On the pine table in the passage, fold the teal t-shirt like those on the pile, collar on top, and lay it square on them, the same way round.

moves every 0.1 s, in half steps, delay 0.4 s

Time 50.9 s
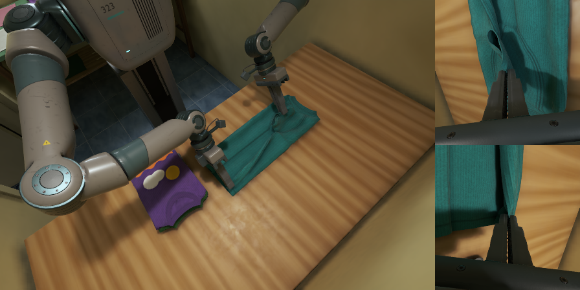C561 R494674304538580454551440438003e411590280 L548669375538580454449560562003e568593473

R496500502
hold
hold
hold
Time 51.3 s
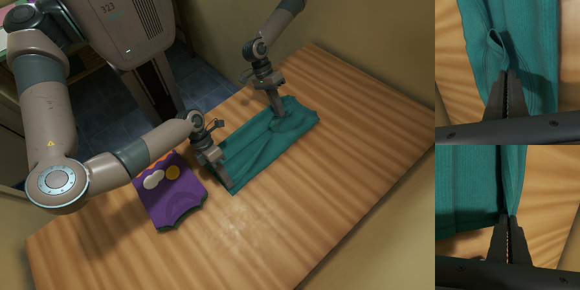C561 R494675305539579452550439439003e412592281 L547675376539579452450561561003e567597474

R496498502500500500510 L496496502500500500510
R494496505500500500523 L495496504500500500523
R493492508 L492492506
R491490509500500500504 L491490509500500500504
R487486515503500501500 L487486515503500501500
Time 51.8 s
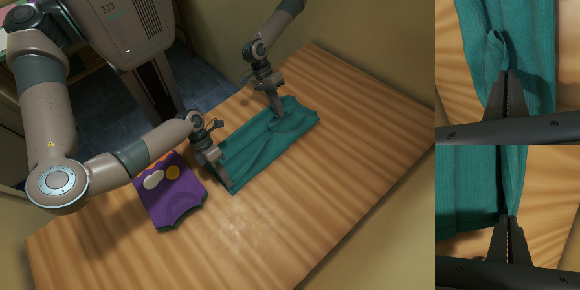C561 R493675305539579452550438439003e411592281 L546675376539579452450561561003e567598474

R482484519506500504504 L483484521506500504504
R477480526510500508500 L477478526512500508500
R474476529515500513504 L474474529517500512504
R472466530518500516500 L474464529520500515500e511460495
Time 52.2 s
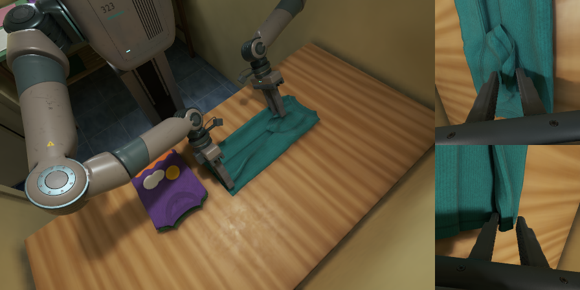C561 R493674306539579452550439439030e411592280 L545675377538579452450561561030e567598475

R475454527522500519500 L476454529521500517500e510450489
R480440520524500520500 L480440520523500518500e515440484
R487428515526502519500 L486428513524500520500e512436477
R490434511522506514500 L491426500522496519500e512440468
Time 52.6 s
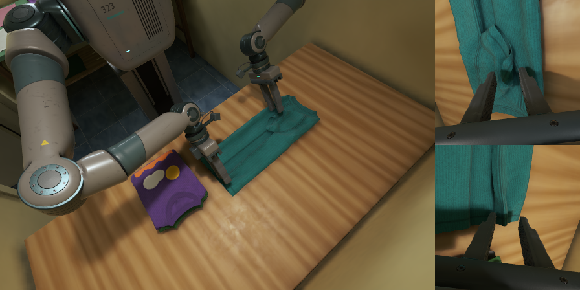C561 R489671310535584458553445435038e411589280 L542671381534584458447554565038e567595476

R489446514519512509500 L494432487516490517500
R485456516515518504500 L495436478511486515500
R481456517514522502500e494474496 L496432471509482516500
R479452521513526501500 L494426468510478517500
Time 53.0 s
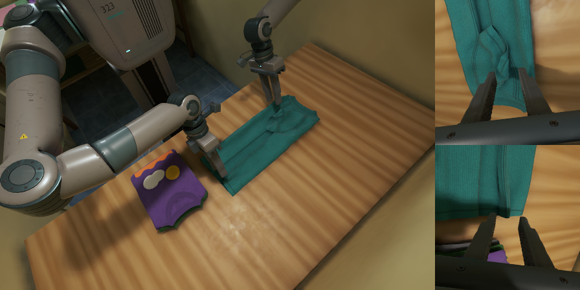C561 R486661314525592470558461429038e410580278 L539661385525592469442539571038e569586474

R478452525515530500500 L494424463512474517500
R478454525515534500500 L494428459512470517500
R478458525515536500500 L495434454509468516500
R478464525513536499500 L495442450508466514500
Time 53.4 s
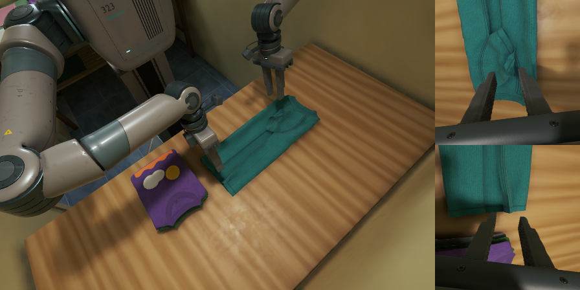C561 R484653316519595476551470420038e408574277 L539650381518596478433528568038e571578468

R477466526512538497500 L494448448508464512500
R477468528510540498500 L493454446508462512500
R477470526510540498500 L492456444508460512500e493472431
R478474525509540496500e505490502 L494458443507458510500e491472432
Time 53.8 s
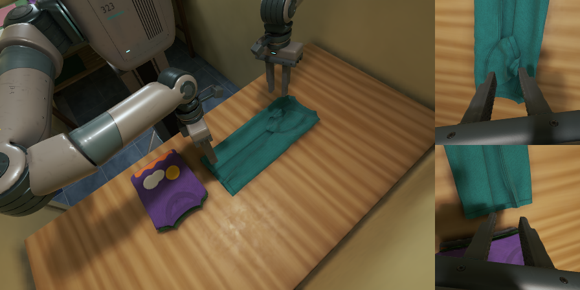C561 R481646320516597481534477409038e408571277 L538638374511598487419517557038e572571458

R478476525509540496500 L495462445506458508500
R480476524509540496500 L495466445506458508500
R482482523507538497500 L494474448505458506500
R484486523507534497500 L496478447504460505500
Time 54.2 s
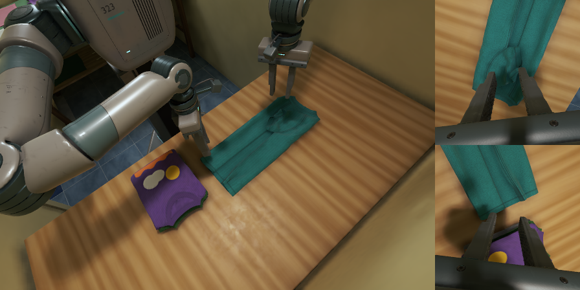C561 R477641325513598484511482402038e408570277 L538631364505600493408508537038e571567446

R487488519505532498500 L497480449503462503500
R488490517505530498500 L497486455503466501500
R490492516503526497500 L497490460501468502500
R489496514503522497500 L496494467500472500500
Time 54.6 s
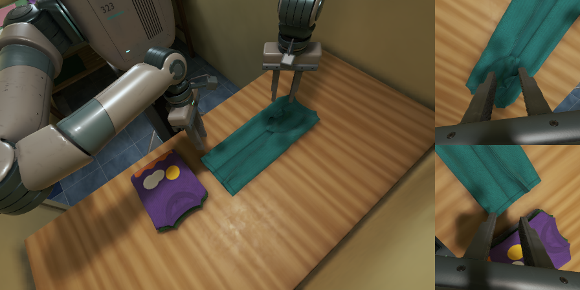C561 R474637329512598486488487402038e408568277 L537625355501600498401502513038e569563435

R490498511503520497500 L496494471500476500500
R494498507 L496496482500484500500
hold
hold
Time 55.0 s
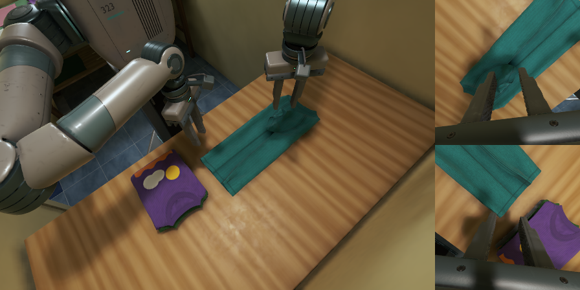C561 R473636331511598486471490405038e409568277 L537623347500600500400500493038e567562427

hold
L498498501
hold
hold
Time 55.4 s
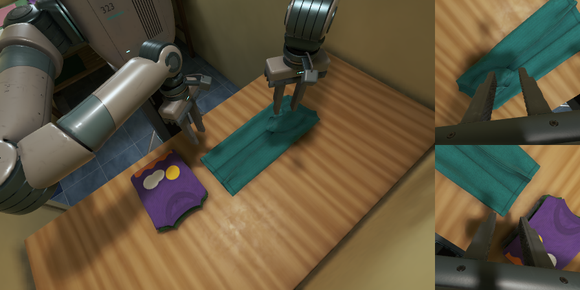C561 R472636332511598487464492407038e409569277 L537623344500600500401500484038e566561423

R499498503
hold
hold
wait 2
R498504501500506500500 L487504491500494500500
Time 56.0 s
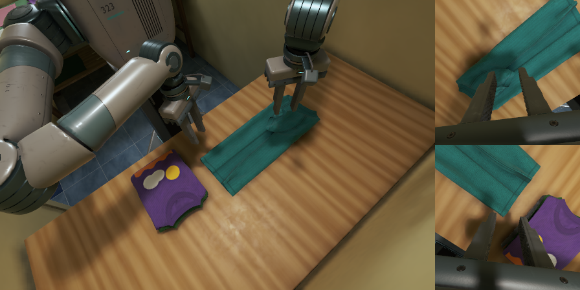C561 R472636332511598487464492407038e409569277 L537623344500600500401500484038e566561423

R498508501500510500503 L477510478502488499503
R499514503502516499500 L465516466503482501500
R498516501503518497500 L459520459503480501500
R498520501503520497500 L455524454503478503500
R499522503503520497500 L452528452503476503500
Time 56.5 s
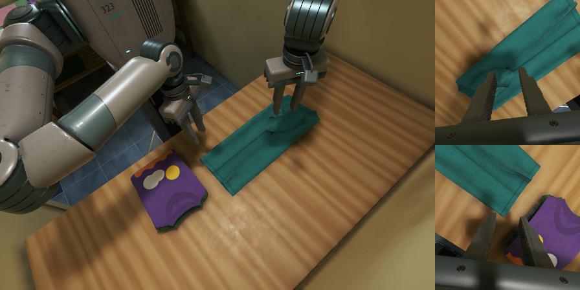C561 R472636333511598486463492408040e409569277 L536623343500600500402500482038e566562423

R499524503503522497500 L448532449503474503500
R501528502503524497500 L447534447503474501500
R501530502503524497500 L445538446503474501500
R499532503501524497500e503526503 L445540446504474500500
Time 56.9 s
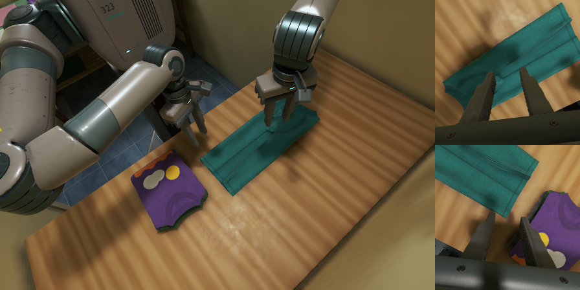C561 R472639332511598487453493412041e410571277 L530627336498600502404499471041e562563414

R500534504501522497500e500526500 L443546447504476500500
R500536504501520497500e501528502 L444548449503478501500
R502540504503518497500e500532504 L445552452503480501500
R502540504503516497500 L445554457503484501500
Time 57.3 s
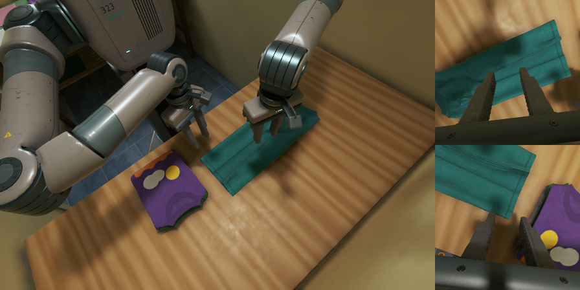C561 R472644333511599487441496419041e410576278 L521634326497600504410499456041e557566403

R502542504501516497500 L446558459501488502500
R501544502501514497500 L447562460501490502500
R501548502501514497500 L449566464500490500500
R503548501501512497500 L450566468500492500500
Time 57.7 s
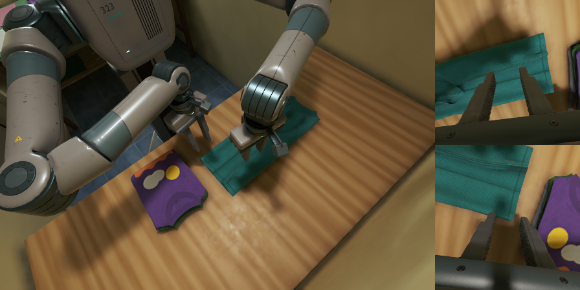C561 R473651333511599487432497427041e410580278 L512642317495600507417500445041e550571392

R503548501501510497500 L455568472500494500500
R503546501499508498500 L461566476500494500500
R501546502 L472564482
R501544502500504500500 L482560489
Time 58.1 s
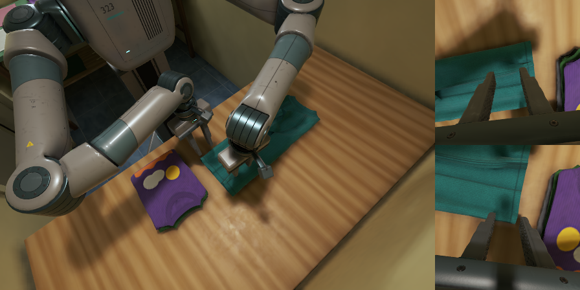C561 R473659333511598487426499433041e410586279 L503653310494599508420500439041e542578383

R501542502 L489554496
R501540502e497518503 L496548500
R499536503e495518502 L496544502
R499534503e495518502 L501540502
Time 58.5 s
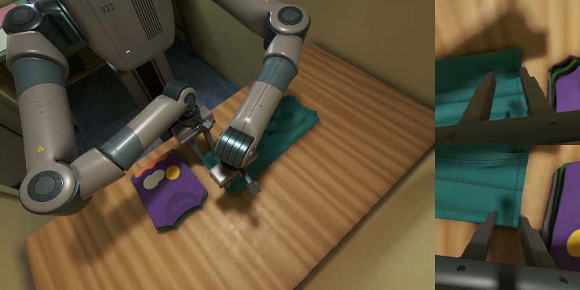C561 R473667333511598486423500436041e409593280 L497665306494599509422500437041e535585378

R499530503 L499536503
R499528503 L499530503
R501526502 L498526501
R501522502 L501522502
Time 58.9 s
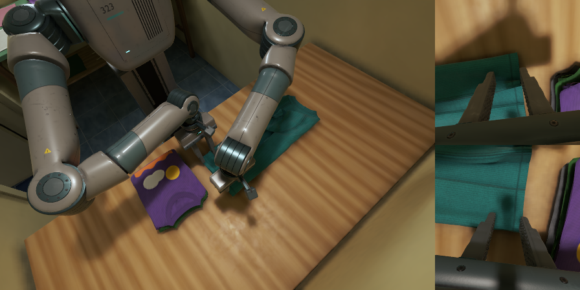C561 R474674333511598486422500437041e409597281 L496674305494599508423500437041e533590377

L501514502
R499506503
hold
hold
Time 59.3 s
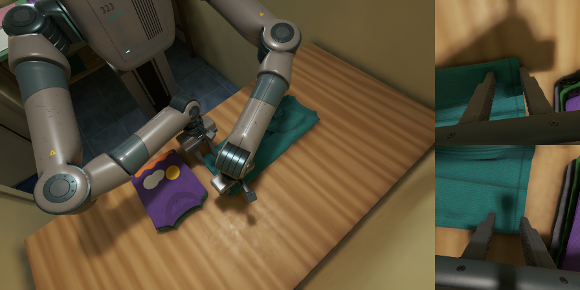C561 R473679333511598486422500437041e408600282 L496679305494599508422500437041e532594377

R501506502500500500494 L502504504500500500494
R502506504500500500490 L502504504500500500490
L502504505
R502506505502500499492 L504504505500500500492
R504506505 L505504506
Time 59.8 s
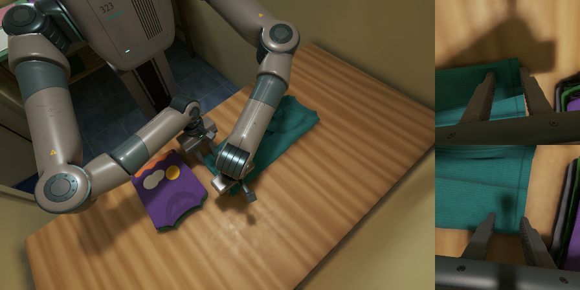C561 R473680333511598486422500437041e408601282 L496680305494599508422500437041e531594377

R504506505500500500494 L505504506500500500494
L505504506
R502506505500500500493 L505504506500500500494
L505504506
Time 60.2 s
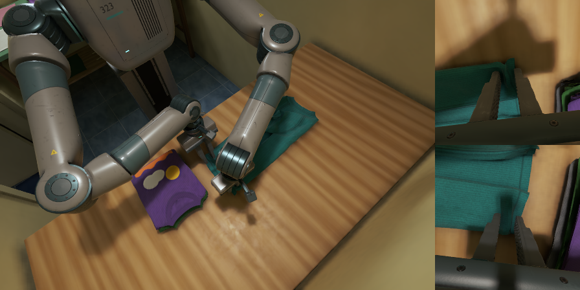C561 R474680333511598486422500437024e409601282 L496680305494600508422500437024e531595377

R502506504500500500496 L505504506502500499495
R502506504
R502506504500500500495 L505504506
R504506505
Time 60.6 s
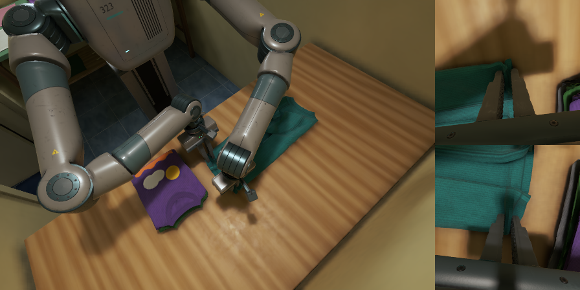C561 R474680333511598486423500437012e409601282 L496680306494600507422500437012e532594378

L505504506
hold
hold
L502504505
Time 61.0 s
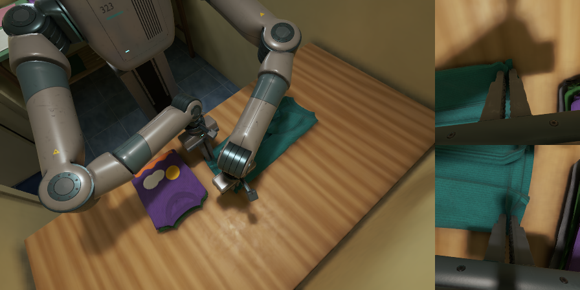C561 R475680334511598486423500437007e410602283 L497680306494600508422500437007e532594378

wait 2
R499498503 L502496505
R499488503502500499500 L502486504
R499478503504500498500 L501476502504500498500
R496470502503500497500 L498468501503500497500
R494464501503500497500 L496462500503500497500
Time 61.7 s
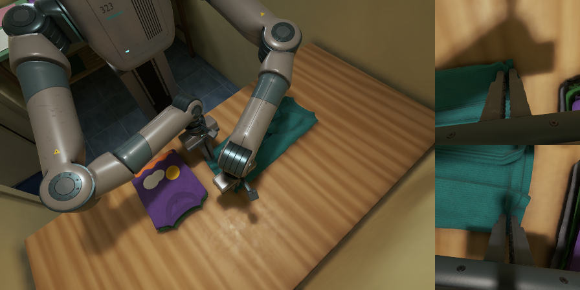C561 R475680334511598486422500437007e410602283 L497680306494600508422500437007e533594378

R493462499503498497500 L494458501503500497500
R496458500503498497500e487468486 L495456498503500497500
R495456498503498497500e485468487 L494454496503500497500
R492452497503500497500 L494452496505500496500
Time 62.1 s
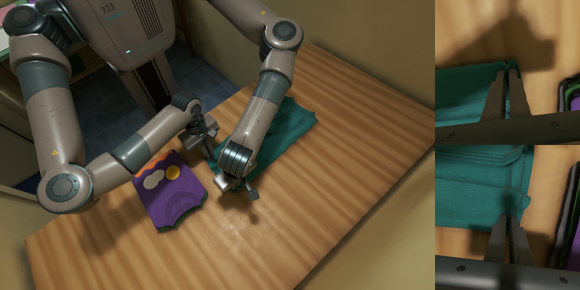C561 R475677334512599488422501437007e409600282 L498677306495599509422502437006e532593377

R491450495505500496500 L491450495504500494500
R489448494504500494500 L489448496504500494500
R488446492504500494500 L486446493504500494500
R485444491504500494500 L486444493506500493500
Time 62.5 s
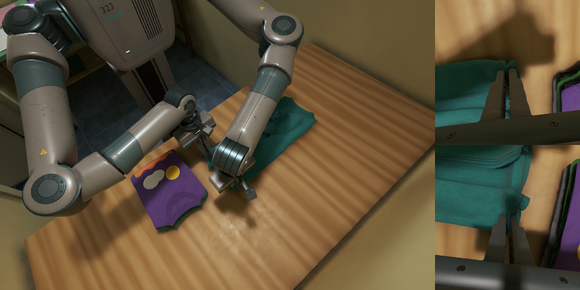C561 R474670333514598489423504436007e407596280 L497670306497599511422504437006e532588376

R485444491506498495500 L485444491506500493500
R484442490505498496500e462462484 L484440490
R484438490505498496500e462456484 L484438490505500496500
R485436491503500497500 L484436490
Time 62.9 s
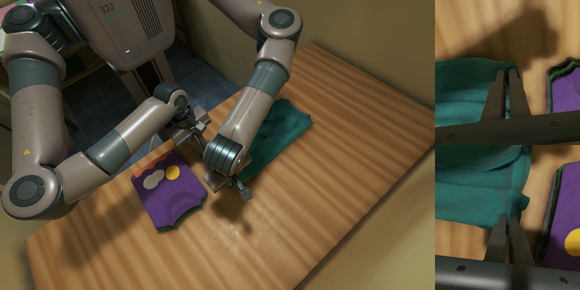C561 R472662332517598491423508437006e402591277 L495662304500599513423508437006e529582373

R485434491 L485434491
R486432493 L485430491
R486428493 L486426493
R487424491498500501500 L486424493498500501500
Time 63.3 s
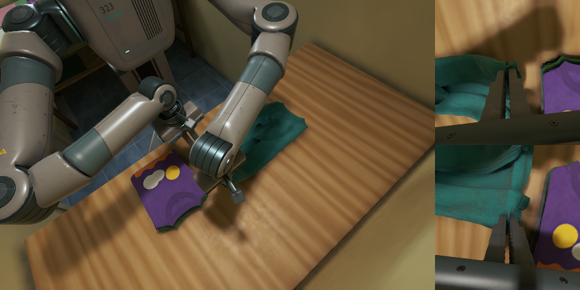C561 R470652330521598495424512436006e396585275 L492652302503599516423512438006e525576369

R488426492497500503500 L487426495497500503500
R491436495495500504500 L491436495
R496448502496500506500 L496450502495500504500
R510464513494500507500e539460509 L512464512494500507500
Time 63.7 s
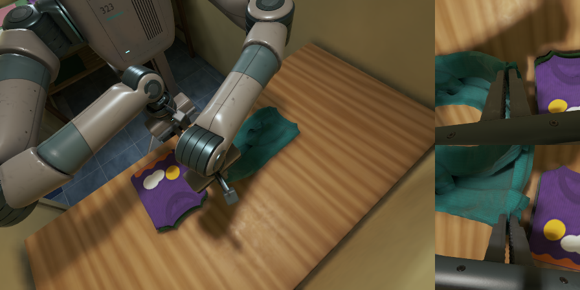C561 R467641328522598495424514437006e392577273 L490641300504598517423514438006e522570367

R527472525492502510500e570462514 L527474525492500510500
R543482537491502513500 L543482537491498513500
R554488546489502514500 L552486547489498514500
R553494544490502511500 L554494546491498513500
